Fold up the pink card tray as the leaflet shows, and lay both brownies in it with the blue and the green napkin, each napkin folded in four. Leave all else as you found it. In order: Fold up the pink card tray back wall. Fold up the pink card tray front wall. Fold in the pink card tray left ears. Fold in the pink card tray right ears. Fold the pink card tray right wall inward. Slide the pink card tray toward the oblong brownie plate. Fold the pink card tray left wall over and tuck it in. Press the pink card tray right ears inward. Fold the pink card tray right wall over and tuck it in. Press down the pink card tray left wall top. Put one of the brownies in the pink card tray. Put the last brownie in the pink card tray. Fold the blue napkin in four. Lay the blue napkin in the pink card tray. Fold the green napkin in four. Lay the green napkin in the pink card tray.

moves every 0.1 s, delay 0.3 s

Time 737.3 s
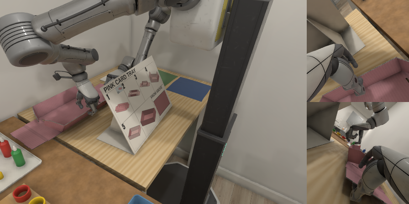C533 R452651503473585454457447427029t515520622i517582624m507547580r489543571e516550568 L434639439478597512415474546018t516473622i517425623m507453581r489457571e427541373

L471496506497498495500t499504500i499496500
L472496506498498495500t500502500i500499500
L474501506498498495500t499505501i499496501
Rt500499501 L476507506497498496500t500501500i500499500
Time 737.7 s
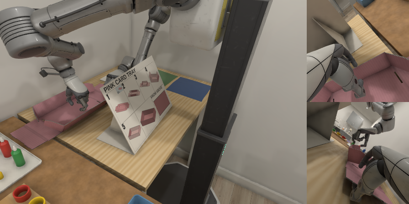C533 R452652503473585454457447427029t515520622i517582624m507547580r489543571e516550568 L422637442486599507412484544024t515477622i517421624m506453581r489457571e424539380

L478511506497497496500t499504502i500496502
L478511505498497496500t500502501i500498501
L478510505498497496500t499505504i500495504
L480510505498497496500t499503502i500498501
